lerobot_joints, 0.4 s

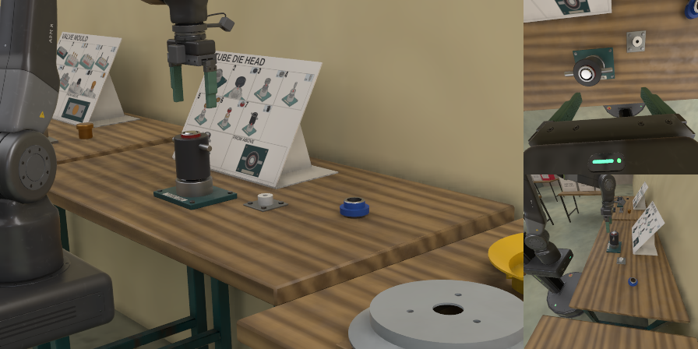R joints -25 26 81 0 73 24, 516 141 228, 0 0 -100, 2 -100 0, 110. Torso joints 417. Base. Camera -432 -1356 523, 58 78 -25, 80 -60 -4
{"j1.pos": -25.0, "j2.pos": 25.9, "j3.pos": 81.4, "j4.pos": -0.2, "j5.pos": 72.7, "j6.pos": 23.9, "grip.pos": 100, "t1.pos": 417.5, "forward.pos": 0.0, "left.pos": 0.0, "turn_left.pos": 0.0}

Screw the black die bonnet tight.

{"done": true}
